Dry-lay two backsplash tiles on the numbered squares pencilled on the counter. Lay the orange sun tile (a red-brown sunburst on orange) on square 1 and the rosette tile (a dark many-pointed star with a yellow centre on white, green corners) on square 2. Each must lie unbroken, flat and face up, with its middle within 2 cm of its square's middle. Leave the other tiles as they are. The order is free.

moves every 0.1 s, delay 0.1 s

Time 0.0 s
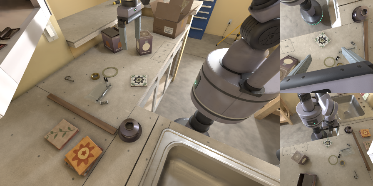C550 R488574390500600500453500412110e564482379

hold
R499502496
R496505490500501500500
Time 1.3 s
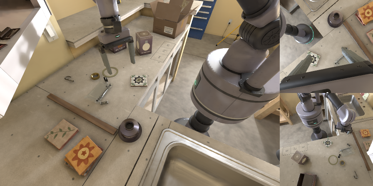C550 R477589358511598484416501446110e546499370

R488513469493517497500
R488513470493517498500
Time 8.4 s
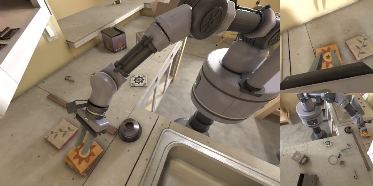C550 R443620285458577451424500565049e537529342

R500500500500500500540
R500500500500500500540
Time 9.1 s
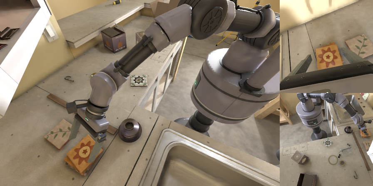C550 R444621285458577451424500565110e537529342

R501514502
R499516499
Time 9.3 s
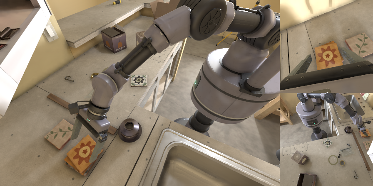C550 R444623285458577451424500565110e537530342

R497515496
R495511495
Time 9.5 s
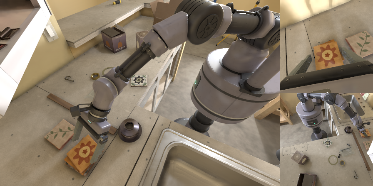C550 R444627285458577451424500565110e536533342

R496508495
R497506496
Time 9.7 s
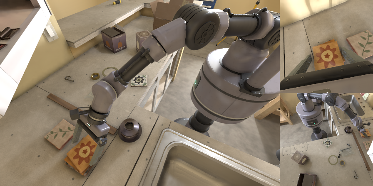C550 R442629284458577451424500565110e536536341

R498503498
hold
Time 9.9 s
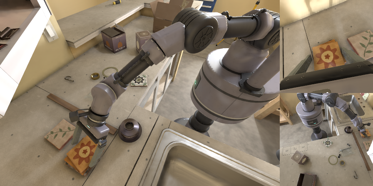C550 R442630283458577451424500565110e535539341

hold
R499500500500500500460
R499501500500500500460
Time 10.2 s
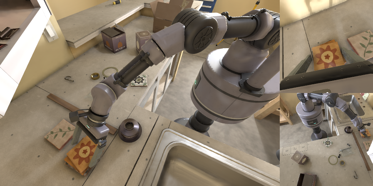C550 R442630283458577451424500565110e535539341

R500501500500500500460
hold
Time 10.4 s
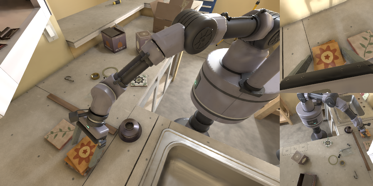C550 R442631283458577451424500565110e535540341

hold
R500500500500500500490
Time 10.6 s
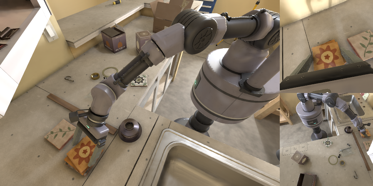C550 R442631283458577451424500565102e535540341

R500499500500500500490
R500494500500500500490
R500489501
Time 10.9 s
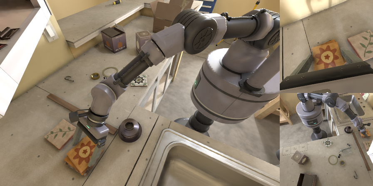C550 R442630283458577451424500565101e535540341

R503483503
R505478505
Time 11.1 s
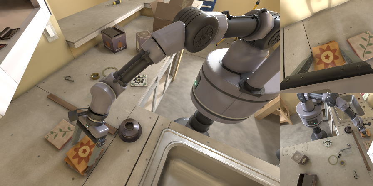C550 R442627283458577451424500565101e536535341

R506482507
R505488507
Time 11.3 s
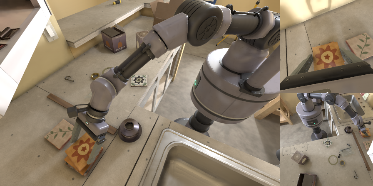C550 R443624284458576451424499565101e536532342

R503494504
hold
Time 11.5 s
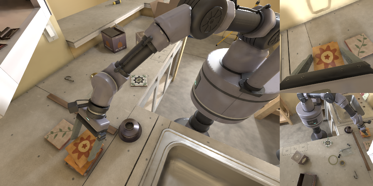C550 R444621286458576451424500565101e537528343

hold
R503498506
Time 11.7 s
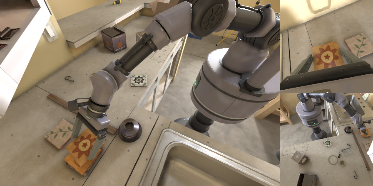C550 R444620286458577451424500565101e537528343

R506497514
R509494525
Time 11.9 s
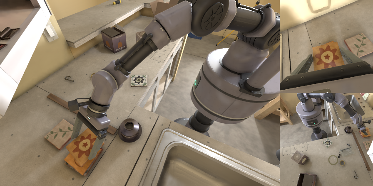C550 R444620287458577451424500565101e537527343

R512493535
R517492543
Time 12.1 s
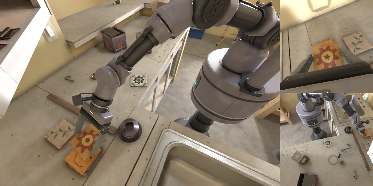C550 R447619294458576451424499565101e538519348

R519492548
R521493549500499499500
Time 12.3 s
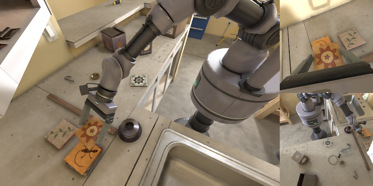C550 R450617301457576451424499565101e539516351

R522495549
R524496549500498499500
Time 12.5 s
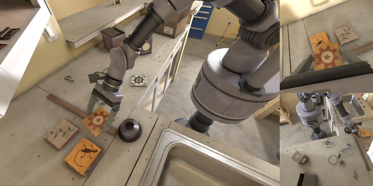C550 R456615315458576451424499565101e542507360

R525497548
R526499548500498499500
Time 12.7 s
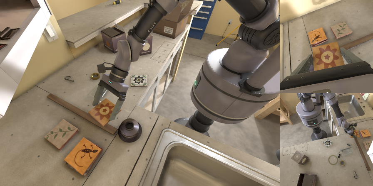C550 R461614326458576450423499564101e544503366

R527501547501497499500
R528502546501497499500
